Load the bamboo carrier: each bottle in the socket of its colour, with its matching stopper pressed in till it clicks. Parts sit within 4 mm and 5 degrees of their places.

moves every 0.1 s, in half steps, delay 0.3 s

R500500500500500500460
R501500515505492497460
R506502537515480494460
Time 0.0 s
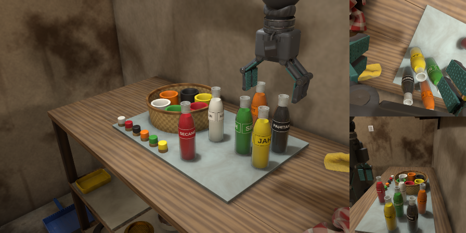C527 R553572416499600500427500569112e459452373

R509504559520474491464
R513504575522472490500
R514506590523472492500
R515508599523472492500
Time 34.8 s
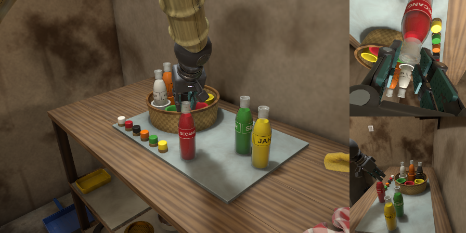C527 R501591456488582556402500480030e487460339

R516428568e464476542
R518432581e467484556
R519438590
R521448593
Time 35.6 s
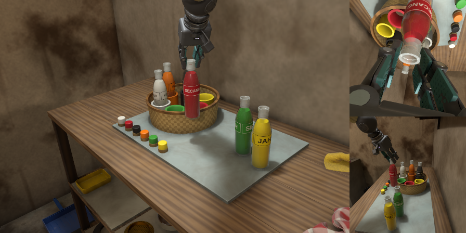C527 R508566482488582555402499480030e475454354

R516504576
R512506560
R506504533
hold
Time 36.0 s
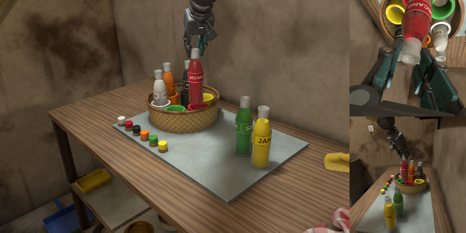C527 R512564503488582556402499480030e474461371

hold
hold
hold
R500498500
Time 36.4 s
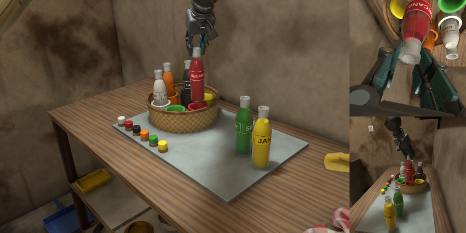C527 R513566509488582556402500480030e475465378

R500504500
R499520498
R499538498e507514510
R500548500
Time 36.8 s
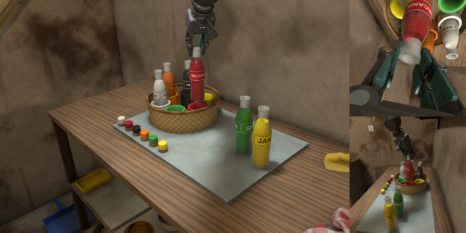C527 R513566509488582556402500480030e475465378

R500556500
R499560498
R499556498
R499544498
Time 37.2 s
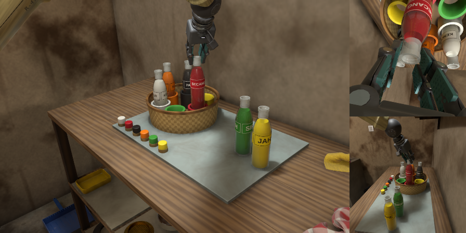C527 R513575509488582556402500480030e477468380

R499528498
R499516498
R499506498
hold
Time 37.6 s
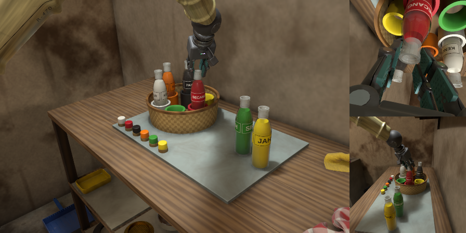C527 R513587509488582556402500480030e481474382

hold
R500506500498500501524
hold
hold
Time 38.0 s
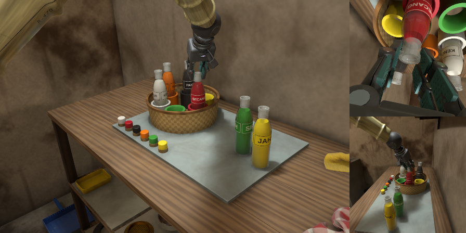C527 R513588509489582556402500480030e482475382

hold
hold
hold
hold
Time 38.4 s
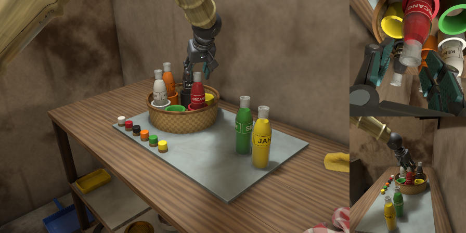C527 R514589509488582556402500480054e482476383

hold
R498470501
R501444497
R513440477502504499500
R527456454500508500500
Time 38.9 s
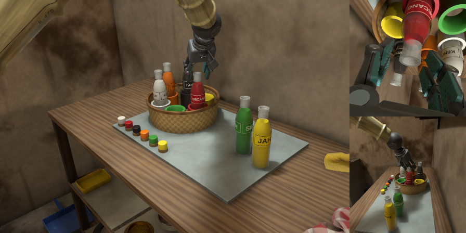C527 R513588509488582556402500480054e482476383

R546470430500508500500
R556482413500506500500e514474433
R559494407500506500500
R561502406500508500500
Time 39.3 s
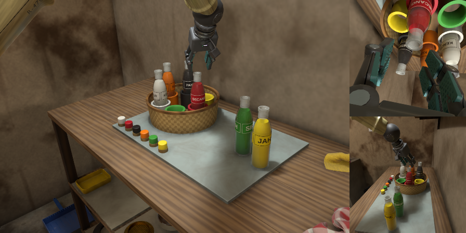C527 R516577504490582557401500483054e480469377

R561510406498508501500
R559512407498508501500
R558518405500508500500
R554520410499506498500
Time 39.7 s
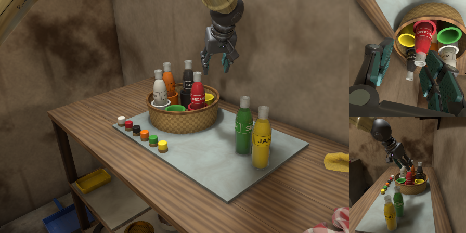C527 R529576485493582557401500488054e484465361

R542524423497506499500
R530522445498508501500
R516514471
R504502491
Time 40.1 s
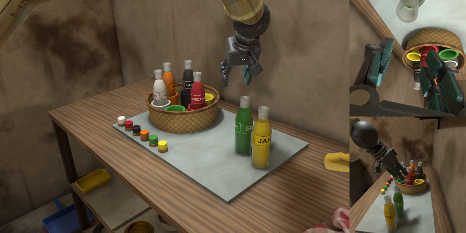C527 R542579464497582558400500494054e491466346

hold
hold
R499516510
R500534516
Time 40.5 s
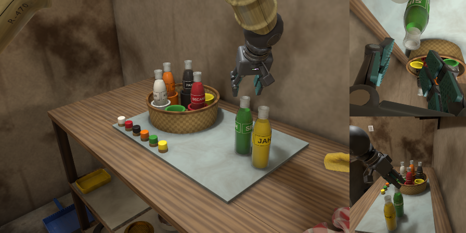C527 R546582456498582557400500497054e493466340

R499542519
R499536514
R498522508
R497510504
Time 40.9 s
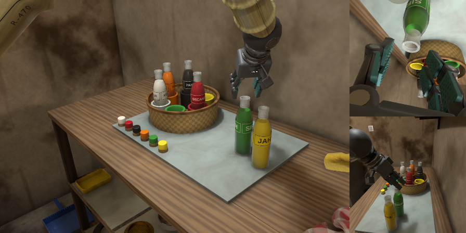C527 R546586458498582557400500497054e494468343

R498502501
hold
R499498498500500500460
R498498501500500500460
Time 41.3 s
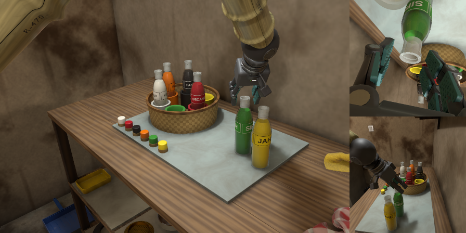C527 R546591460498582557400500497054e496472345

R498500501500500500460
hold
hold
R500498500500500500460
R500498500500500500490
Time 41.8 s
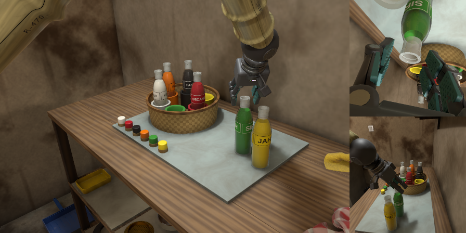C527 R546592460498582557400500497052e496472345

R500498500500500500490
R498498501501500497490
hold
hold
R500498500500500500500
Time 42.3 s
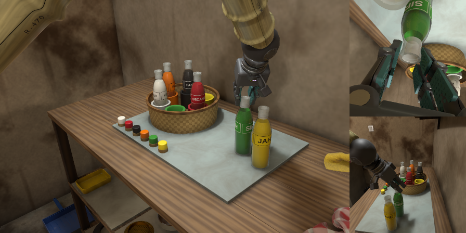C527 R546592460498582557400499497030e496472345

hold
hold
hold
hold
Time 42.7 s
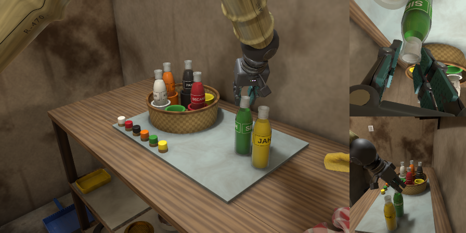C527 R546592460498582557400500497030e496472345

hold
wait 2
R498476501e486484503
R495454503e476472502
R476440515e465462507
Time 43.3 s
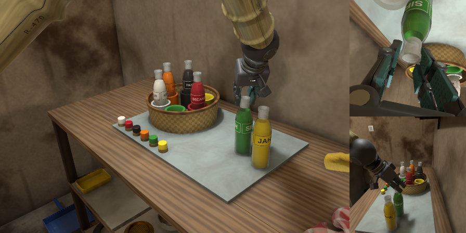C527 R546592460498582557400500497030e496472345

R455438531
R439438547
R427442555
R420446559
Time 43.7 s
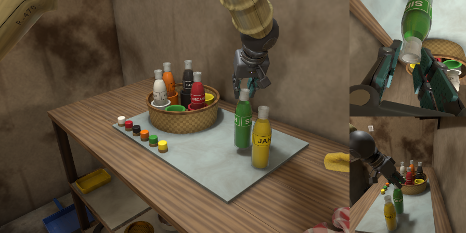C527 R544584461498582557400500497030e492467345

R418452562
R417458565
R416466568
R416474572e440480557
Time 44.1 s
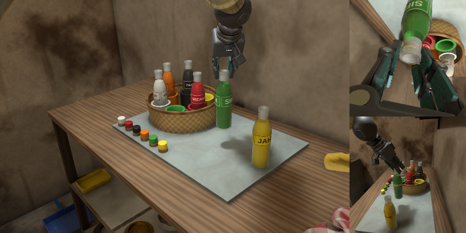C527 R529572473498582557400500497030e480458352

R416484572e441486563
R419492573
R426498569
R438502558
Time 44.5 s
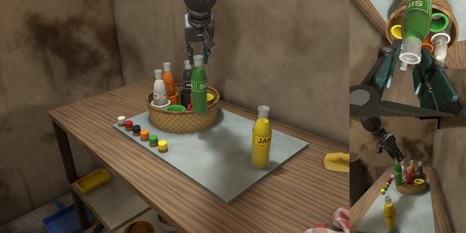C527 R511565487498582557400500497030e468452363

R450502547
R473498526
hold
hold
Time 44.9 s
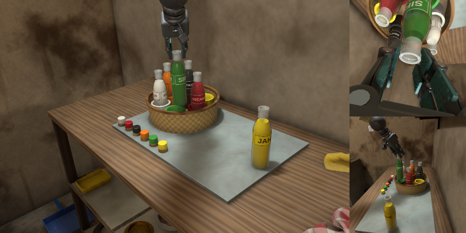C527 R495565502498582557400500497030e458452376

hold
hold
hold
R499512498
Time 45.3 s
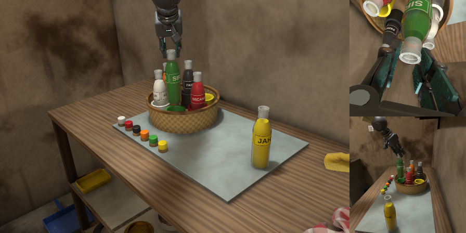C527 R492565506498582557400500497030e455452379

R499530498
R500544500
R500552500
R499558498
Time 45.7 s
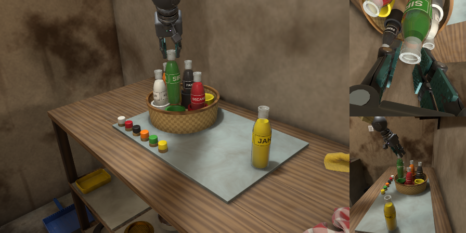C527 R492566506498582557400500497030e456452379

R499562498
R499552498
R499538498
R499520498
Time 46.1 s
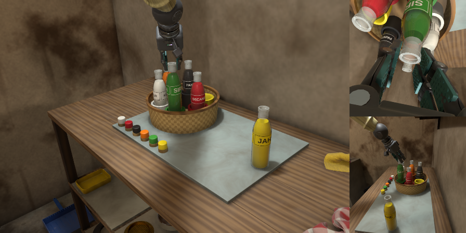C527 R492578506498582557400500497030e461458382

R499510498
hold
hold
hold
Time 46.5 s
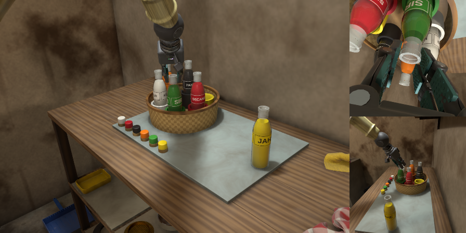C527 R492587506498582557400500497030e466462384

R498504501500500500524
hold
hold
hold
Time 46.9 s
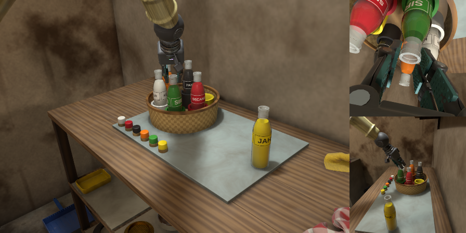C527 R492587506498582557400500497030e466462384

hold
hold
hold
R500500500
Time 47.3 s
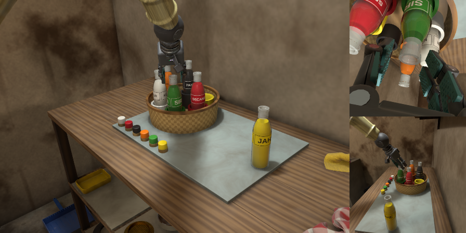C527 R492588506498582557400500497054e466463384

hold
R500500500
hold
R500500500
R500500500
hold
R500496500
R500472500
R501448497
R514444479e478468476
R531454461e494472463
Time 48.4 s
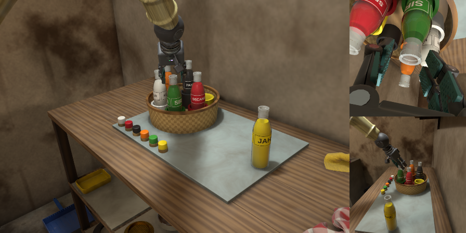C527 R492588506498582557400500497054e466463384

R549468447e519482447
R563478435e532488437
R568486425e539494434
R569490422e542498430
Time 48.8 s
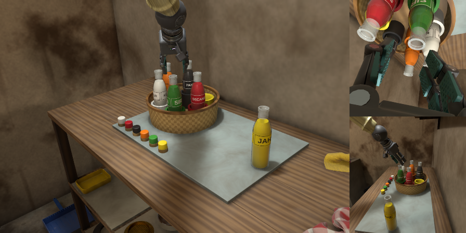C527 R495577501498582558400500497054e463457379

R576496421e544502429
R577500420e543506432
R576504418e541508433
R573506420e537512434
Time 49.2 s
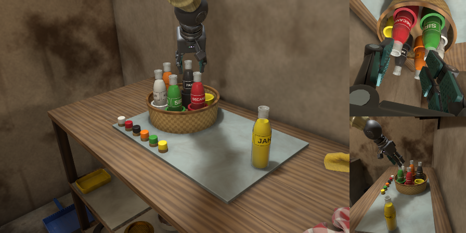C527 R510574486498582558400500497054e471455364

R576506421e537514437
R576508421e537516437
R576512418e537518437
R572514423e532522442
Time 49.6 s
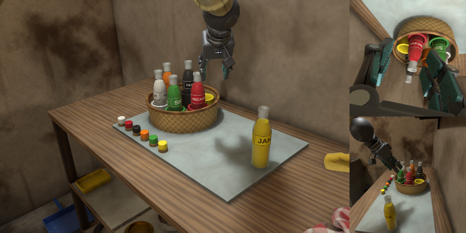C527 R527575468498582558400500497054e481457349

R568516427e531524447
R559520437e527524454
R548524445e526522463
R535522459e520518473
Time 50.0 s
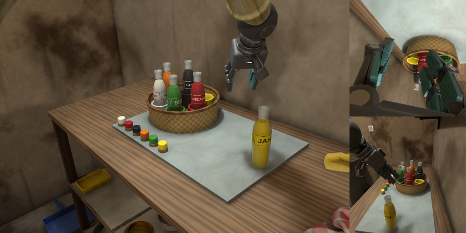C527 R543577451498582558400500497054e489461335

R520512478e510510485
Re503504496
R498498501499500498500
hold
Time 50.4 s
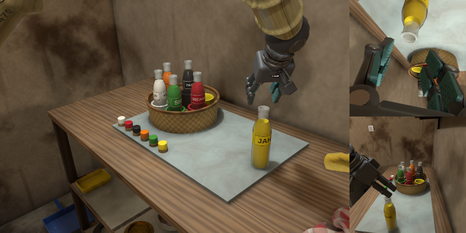C527 R554582439498582558400499497054e495467326

R498502501
R498518508
R497532515
R499538519
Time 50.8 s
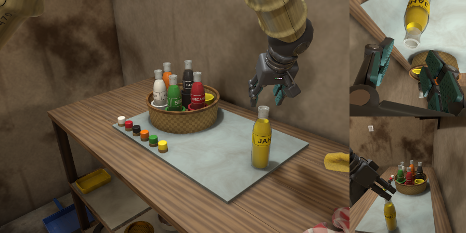C527 R555582438498582557400500497054e495467326

R499536514
R498522508
R497510504
hold
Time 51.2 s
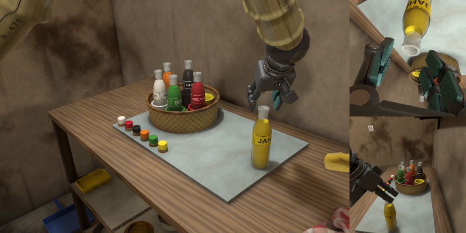C527 R555588440498582557400500497054e498470328

hold
R500500500500500500460
R500500500500500500460
R498500501500500500460
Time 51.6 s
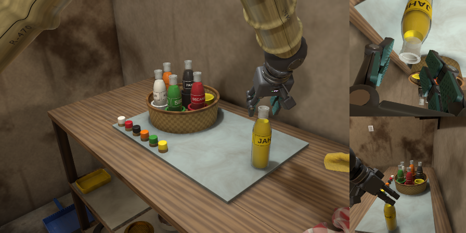C527 R555591441498582557400500497054e499472330

R498498501500500500462
hold
hold
hold
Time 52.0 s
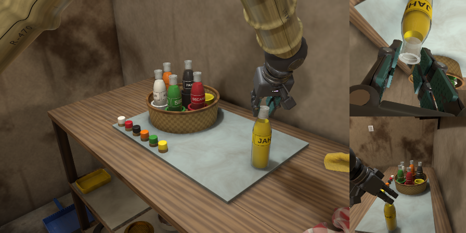C527 R555592441499582557400500497030e499472330

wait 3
R498498501
hold
hold
R498476501
R496456505
R489444526
R483444552
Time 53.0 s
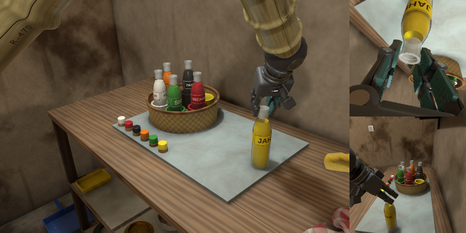C527 R555591441498582557400500497030e499472330

R478448578
R474456591
R471460598
R470462600
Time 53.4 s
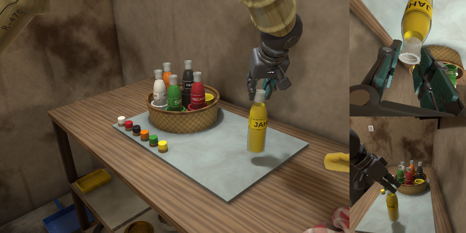C527 R553580449498582557400500497030e495467333

R469464603
R467468604e467498586
R466470602
R466472602
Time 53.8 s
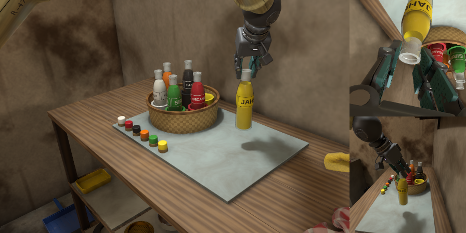C527 R547572471498582557400500497030e489465349

R464476601
R461480605
R457486602
R455490599
